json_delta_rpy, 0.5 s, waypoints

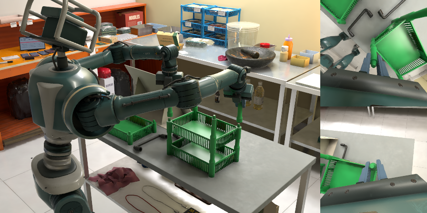R 691 -219 1125, 47 33 -82, 59 -80 2, 18. L 467 -18 1124, 0 -1 -100, 77 -64 1, 18. Base. Camera -287 -1273 1726, 45 80 -40, 87 -50 -1

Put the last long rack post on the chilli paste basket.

{"right": {"position": {"x": -0.3, "y": -0.1, "z": 0.3}, "rotation": {"roll": 0.0, "pitch": 0.1, "yaw": 0.1}, "grip": 0.00}, "left": {"position": {"x": -1.6, "y": 0.9, "z": -11.7}, "grip": 0.00}, "base": {"forward": -0.1, "left": -0.1, "turn_left": 0.0}}
